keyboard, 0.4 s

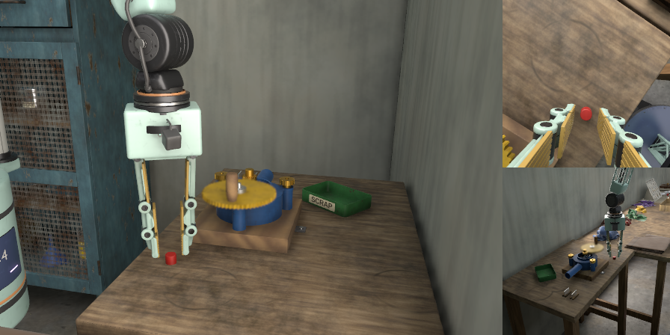R -143 362 725, 0 100 0, -98 0 -21, 39. Base. Camera 407, 0 30 95, 100 -1 0

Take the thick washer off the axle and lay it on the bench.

> d10 r86 w6 z5
